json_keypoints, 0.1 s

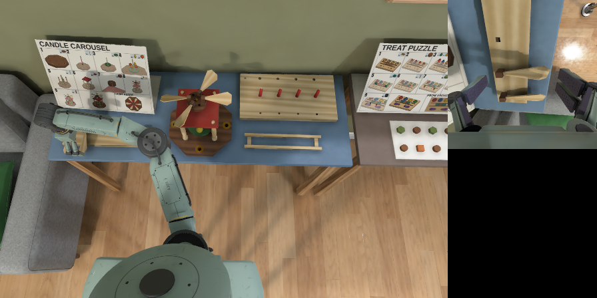R 660 474 63, 7 0 -100, -100 0 -7, 120. Base. Camera 215 -109 1236, 33 1 -94, 2 -100 0
{"arm": {"points": [651.4, 474.8, 182.9, 729.6, 474.7, 68.1, 589.9, 474.1, 58.4]}, "base": [0.0, 0.0, 0.000]}

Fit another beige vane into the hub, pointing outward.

{"arm": {"points": [652.3, 474.8, 163.9, 730.6, 474.7, 49.2, 590.9, 474.1, 39.3]}, "base": [0.0, -0.1, 0.000]}
